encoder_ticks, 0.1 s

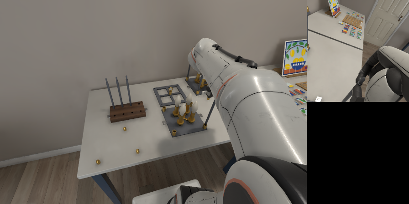R joints 21 -17 120 -64 76 77, 426 -281 1070, 20 -9 -98, -19 -98 5, 0, tips 25 51 154, 26 79 156, 9 64 89, -14 61 80, -31 60 72. Torso joints 424. Base. Head -14 43. Camera 21 135 1497, 71 -18 -68, -25 -97 0
2286,1854,3410,1325,2912,2928,0,25,51,154,26,79,156,9,64,89,-14,61,80,-31,60,72,424,0,0,2048,1885,2537

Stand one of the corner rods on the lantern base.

2286,1856,3418,1326,2903,2938,0,26,60,151,27,70,152,9,65,89,-15,61,79,-31,60,72,424,0,0,2048,1885,2537
